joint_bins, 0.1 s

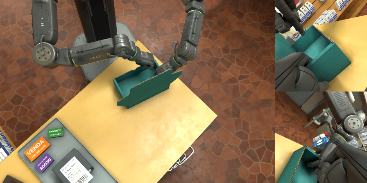R joints 70 27 -78 106 60 -59 -2, 489 44 105, 23 -4 -97, 23 97 2, 0, tips 18 37 68, 15 39 104, 5 37 63, -9 34 55, -19 32 50. L joints 52 38 -61 85 93 -64 -55, 521 107 14, 1 -7 -100, -5 100 -7, 5, tips 13 -30 104, 17 -48 104, 4 -49 105, -11 -49 102, -24 -49 92. Torso joints 643. Base. Camera 940 -221 1184, -31 16 -94, 42 91 1

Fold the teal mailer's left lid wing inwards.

128 131 133 114 152 123 110 0 128 128 128 128 128 128 128 128 128 128 128 128 128 128 128 128 128 128 128 128 128 128 0 128 128 128 128 128 128 128 128 128 128 128 128 128 128 128 128 128 128 128
